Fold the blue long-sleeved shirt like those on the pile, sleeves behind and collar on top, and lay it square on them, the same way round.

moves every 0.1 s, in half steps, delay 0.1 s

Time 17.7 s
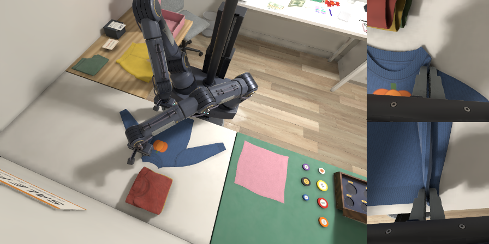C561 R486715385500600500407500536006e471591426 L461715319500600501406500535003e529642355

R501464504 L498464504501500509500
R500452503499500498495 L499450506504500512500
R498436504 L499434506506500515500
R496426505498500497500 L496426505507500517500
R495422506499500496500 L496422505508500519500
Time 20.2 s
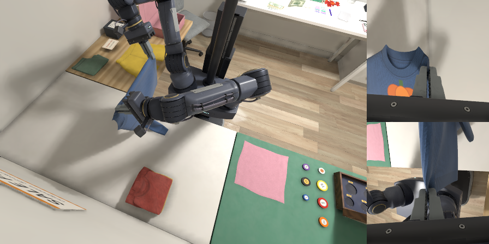C561 R474623398543586471417550525004e483596481 L449623332413542527465410526003e570607349

R493424510488496486500 L491422509503502522500
R496432508491498487500 L493430507502502520500
R497444507493498490500 L495442506502504516500
R498458504495498493500 L498456504502502513500
R500470503497498495500 L501468504501502509500
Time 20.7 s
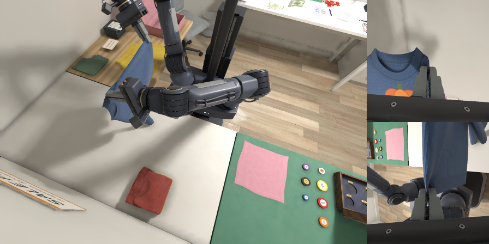C561 R472607399551579466421559519004e481595478 L446607333409528530479405525003e569608348

R502482503 L502484503
R504492502499500498500 L501492502500500503500
hold
L503498500
hold
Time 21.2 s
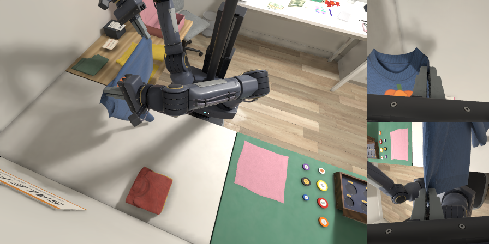C561 R471605399553578465422560518004e481595477 L446605333408526530482405525003e569608348

hold
hold
R505498504
hold
hold
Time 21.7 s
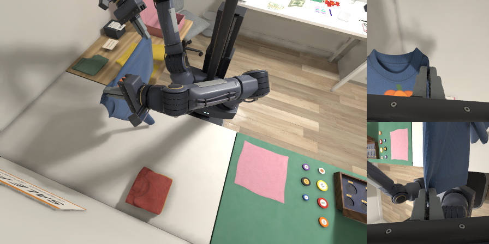C561 R472605399553578465422560518004e481595477 L446605333408526530482405525003e569608348

hold
hold
hold
hold
hold
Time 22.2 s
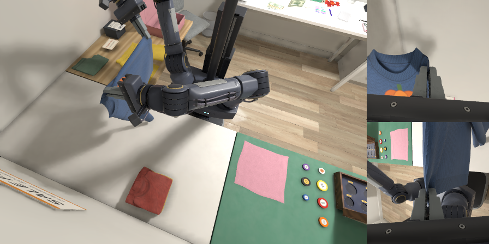C561 R472605399553578465422560518004e481595477 L446605333408526530482405525003e569608348

hold
hold
hold
hold
hold
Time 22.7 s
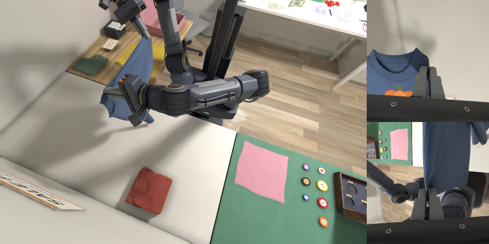C561 R472605399553578465422560518004e481595477 L446605333408526530482405525003e569608348

hold
hold
hold
hold
hold
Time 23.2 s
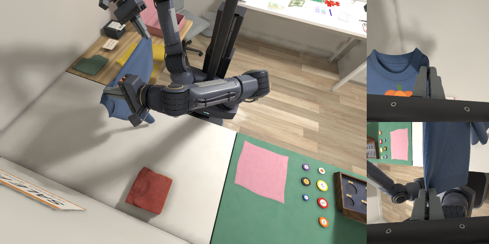C561 R472605399553578465422560518004e481595477 L446605333408526530482405525003e569608348

hold
hold
hold
hold
R490500507 L490498507
R475502513 L475500513
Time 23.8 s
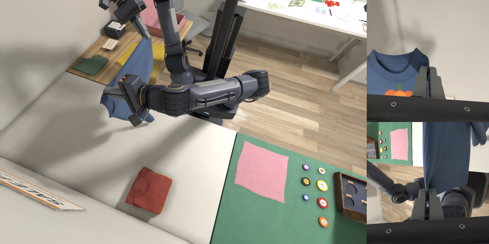C561 R472605400553578465422560518004e481595477 L446605333408526530482405525003e569608349

R460506516 L460506516
R457512516 L457512516
R474524509502500503500 L474524509
R498532501502500506500 L498532501500498500500
R531530488505502507500 L532530487499498496500
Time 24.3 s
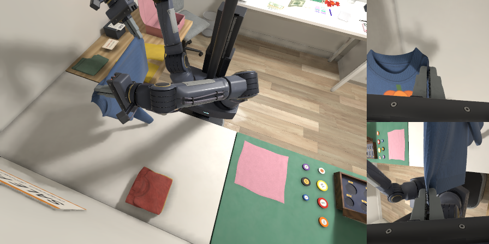C561 R463609402552578466422560519004e481594476 L437609336408526530481405525003e563611349

R554524479503502505500 L555522478500498493500
R563522475505500504500 L564520472500500490500
R560522477503500505500 L559522476500500490500
R556522475503502505500 L554524476499498491500
R553520477503502505500 L554522476497498492500
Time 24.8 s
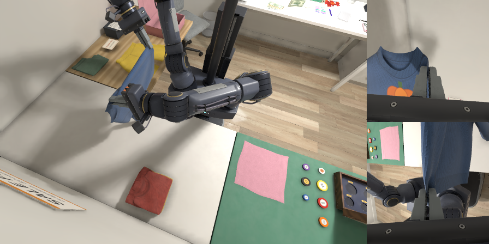C561 R476616396548582469419555521004e482596480 L450616330410532529474406525003e574607347

R554522479503500505500 L554522476499500491500
R554526479503500505500 L553524477497500490500
R551528479505502507500 L550528477497498490500
R548528478505502507500 L549530480497498490500
R548532478505500507500 L548534478499498488500
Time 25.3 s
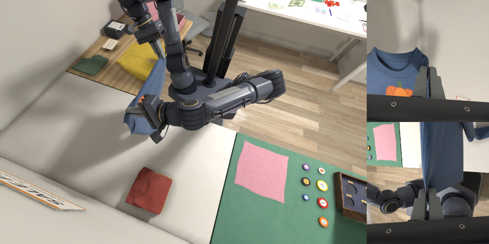C561 R488623391543586471417550525004e482596480 L463623324412540527466409526003e583605347

R549536480503500505500 L548536478499500488500
R548538481506500505500 L547538479499500488500
R543536482506502505500 L545536480499498488500
R542538480505502507500 L543538482500498490500
R543538482505500507500 L543538482500500490500
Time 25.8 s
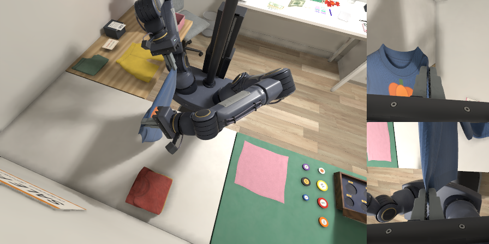C561 R500632385538589476415544528004e480594476 L475632319417549526457413526003e590604347

R542540483506500508500 L541540481500500490500
R542542483507502507500 L542542483499500488500
R540542484507502507500 L540542484497498490500
R540544484506500508500 L541544481499498491500
R538546485506500508500 L539546482500500490500e516510488
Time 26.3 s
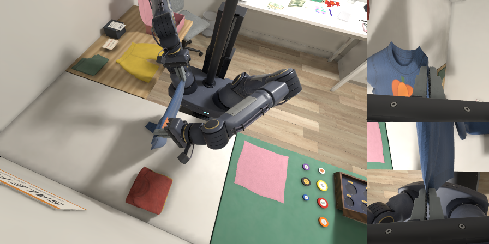C561 R510643380532593481412536531004e477592467 L485643314421556525450418526003e594605346

R536544485506500508500 L536546485500500490500
R529536489506500508500 L529536489500500493500
R521526492505502507500 L521526492499500496500
R512514496 L512514496499500496500
R506504501500500500500
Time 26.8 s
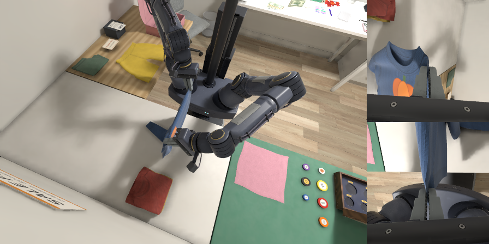C561 R518653376525596485410529533004e476590458 L492653310425561525445421526003e597606345

hold
hold
hold
hold
R498500501 L500498503
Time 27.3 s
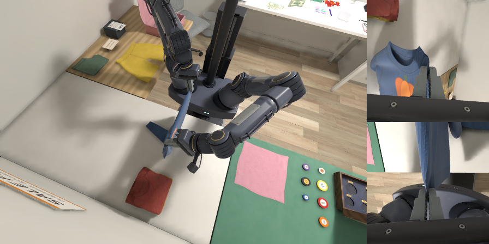C561 R518653376526595485410530532004e476590459 L492653310425561525444421526003e597606345

hold
L500498503
hold
hold
hold
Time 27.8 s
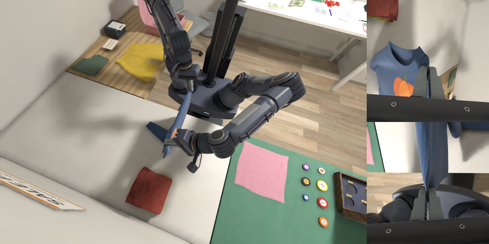C561 R518653376526595485410530532004e476590459 L492653310425561525444421526003e596606345

hold
hold
hold
hold
R501500502501500502500
R504504499 L506504498
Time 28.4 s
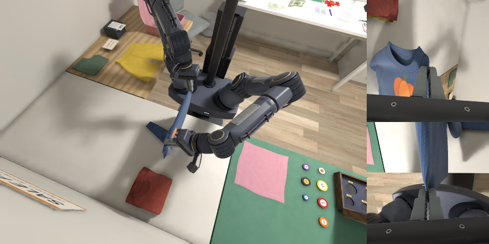C561 R518653376526595485410529532004e476590458 L492653310425561525444421526003e596606345

R511510495502500503500 L511512495500500497500
R517520490505500507500 L517520490502500496500
R524528485506500508500 L524528485501500494500
R529536482507502510500 L531536481501498494500
R535542480506502513500 L534542479500498493500
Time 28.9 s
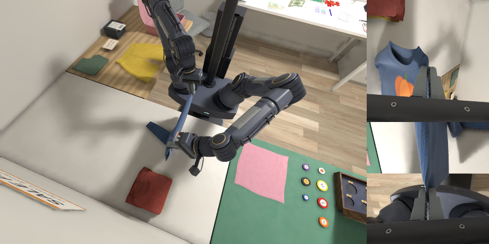C561 R521658374521597488409524533004e474589448 L496658308427563526442423525003e598608343

R537544479508500514500 L535544477500500493500
R537546479508500514500 L537546479499500491500
R535548480508500514500 L537546479499500491500
R536546482508500514500 L536546482499500491500
R536546482509500516500 L536548482499500491500
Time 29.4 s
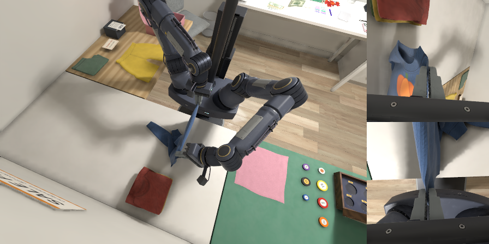C561 R531670368509600495407510535004e478589425 L505670302431568525437427525003e600611340

R535546480507500517500 L536548482499500491500
R536548482507500517500 L536548482499500491500
R534548483506500515500 L534546483499500491500
R536550485507500517500 L536548485496500491500
R534548486507500517500 L536548485496500491500
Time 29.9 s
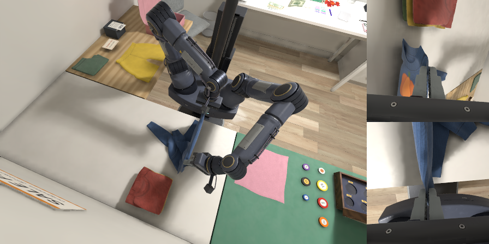C561 R540683363494600502407494535004e489593405 L514683297436573525432432526003e601614338

R535550487506500518500 L536550485496500491500
R536550485506500518500 L536550485497500492500
R534548486506500518500 L534548486497500492500
R535548487506500515500 L535548487496500491500
R537548486507500517500 L537548486496498491500
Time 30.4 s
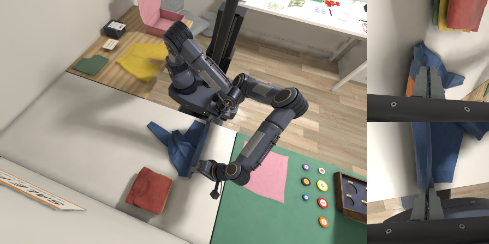C561 R549696359478597508409476534004e507601390 L524696293442578523427438528003e602617335

R537546486506500518500 L537546486496498491500
R537546486506500518500 L538546485496500491500
R535544487507500517500 L535544487496500491500
R532542487505500514500 L532540487497500492500
R527534490503500510500 L527532490498500494500
